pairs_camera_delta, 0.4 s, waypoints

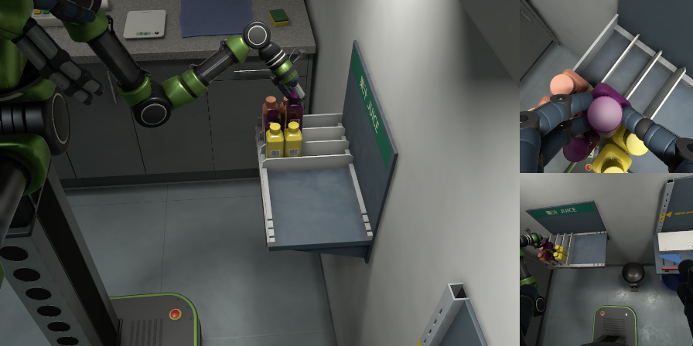R -233 -165 686, 61 33 72, 20 82 -54, 126, tips 0 -75 146, 12 74 147, -12 74 147. L 103 -229 1515, 31 45 84, 59 60 -54, 23, tips 0 20 144, 12 -20 146, -12 -20 146. Base. Camera 2090, 0 -69 -73

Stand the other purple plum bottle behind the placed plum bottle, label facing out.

R: position x=+0 y=+0 z=+0 rotation rx=+0.0 ry=+0.0 rz=-0.1 | L: position x=-6 y=+36 z=+37 rotation rx=-0.4 ry=-1.2 rz=-0.7 grip=-15 thumb thumb_x=+0 thumb_y=-15 thumb_z=-5 index index_x=+0 index_y=+15 index_z=-5 middle middle_x=+0 middle_y=+13 middle_z=-4 | base forward=+1 left=+0 turn_left=-0.1
